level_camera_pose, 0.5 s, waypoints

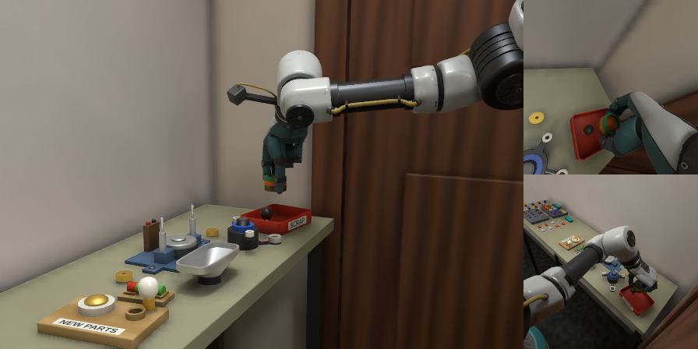R 28 198 979, 0 100 0, -18 0 98, 35, tips 15 22 124, 24 72 126, 6 72 125, -10 43 56, -22 42 51. Base. Camera 284, 0 18 98, 100 0 0
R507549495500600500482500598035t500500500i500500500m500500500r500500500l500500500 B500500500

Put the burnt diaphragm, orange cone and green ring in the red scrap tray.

R509555497500600500502500600020t501512498i499491498m500495499l501499501
